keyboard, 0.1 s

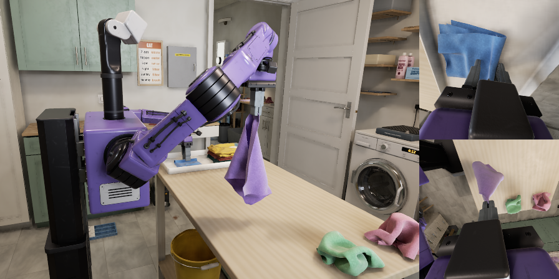R 145 127 874, -1 100 0, 92 1 40, 2. L -114 486 1501, 7 99 -15, -40 17 90, 38. Base. Camera 1357, 1 24 97, 100 -2 0

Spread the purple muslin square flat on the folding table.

R> x2 L> d1 r2 w1 i2 j1
